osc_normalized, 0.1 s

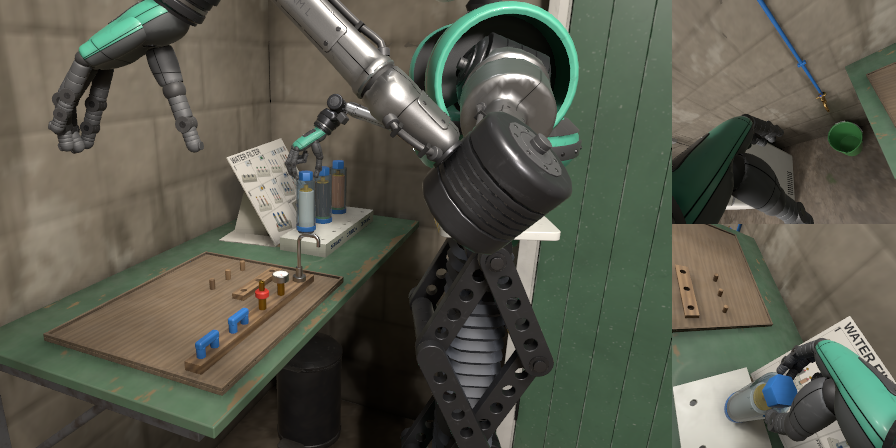R 376 -556 219, -1 0 -100, 92 38 -1, 45, tips 15 17 124, 24 77 126, 6 77 125, -10 40 66, -22 39 59. L 418 426 462, 0 0 -100, -100 0 0, 96, tips 15 12 123, 21 -106 124, 4 -106 125, -13 -107 122, -28 -104 102. Base. Camera 173 944 542, 7 -95 -30, -100 -8 1

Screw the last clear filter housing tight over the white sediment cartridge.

[0.007, 0.001, 0.000, -0.001, -0.002, 0.254, 0.25, 0.000, 0.000, 0.000, 0.000, 0.000, 0.000, 0.000, 0.000, 0.000, 0.000, 0.000, 0.000, 0.000, 0.000, 0.000, 0.000, 0.000, 0.000, 0.000, 0.000, 0.000, -1.00, 0.000, 0.000, 0.000, 0.000, 0.000, 0.000, 0.000, 0.000, 0.000, 0.000, 0.000, 0.000, 0.000, 0.000, 0.000, 0.000, 0.000, 0.000]
